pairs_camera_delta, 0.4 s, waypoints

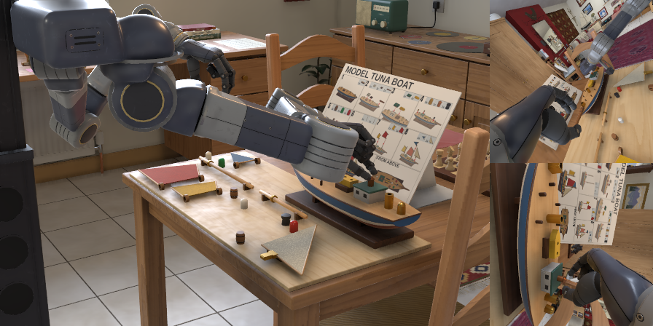R 261 19 1522, 68 72 -14, 48 -28 83, 12, tips 15 27 124, 15 66 125, 7 43 73, -10 40 65, -21 39 59. L -66 -167 1696, 33 92 20, -89 23 39, 30, tips 15 -24 124, 24 -70 125, 7 -70 126, -10 -40 66, -21 -39 59. Base. Camera 651, -1 -95 -32

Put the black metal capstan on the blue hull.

R: position x=-34 y=-10 z=+3 rotation rx=+4.7 ry=-2.5 rz=+8.0 grip=+3 thumb thumb_x=+0 thumb_y=-2 thumb_z=+0 index index_x=+0 index_y=+1 index_z=+0 middle middle_x=+0 middle_y=+0 middle_z=+1 ring ring_x=+0 ring_y=+0 ring_z=+1 little little_x=+0 little_y=+0 little_z=+0 | L: position x=+0 y=+0 z=+0 grip=-1 thumb thumb_x=+0 thumb_y=-1 thumb_z=+0 index index_x=+0 index_y=+0 index_z=+0 middle middle_x=+0 middle_y=+0 middle_z=+0 ring ring_x=+0 ring_y=+0 ring_z=+0 little little_x=+0 little_y=+0 little_z=+0 | base forward=+0 left=+0 turn_left=+0.0
